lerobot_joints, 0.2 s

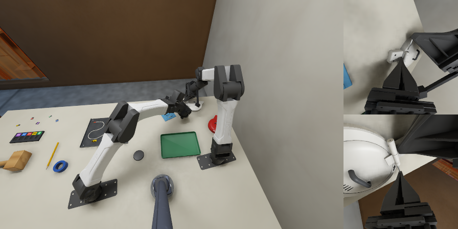R joints -8 30 95 36 56 -3, 485 -269 26, 35 51 -79, -10 86 51, 1. L joints 57 54 66 13 77 -102, 426 -253 23, 20 -72 -67, 18 -64 74, 0. Camera -87 -19 639, 60 -16 -78, -26 -97 0
{"right_j1.pos": -8.4, "right_j2.pos": 29.5, "right_j3.pos": 94.9, "right_j4.pos": 36.4, "right_j5.pos": 56.5, "right_j6.pos": -2.8, "right_grip.pos": 2, "left_j1.pos": 56.7, "left_j2.pos": 54.2, "left_j3.pos": 65.8, "left_j4.pos": 13.4, "left_j5.pos": 76.8, "left_j6.pos": -101.8, "left_grip.pos": 0}

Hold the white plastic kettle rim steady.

{"right_j1.pos": -8.4, "right_j2.pos": 29.2, "right_j3.pos": 95.1, "right_j4.pos": 36.3, "right_j5.pos": 56.6, "right_j6.pos": -2.5, "right_grip.pos": 0, "left_j1.pos": 56.8, "left_j2.pos": 54.3, "left_j3.pos": 65.7, "left_j4.pos": 13.5, "left_j5.pos": 76.8, "left_j6.pos": -101.8, "left_grip.pos": 0}
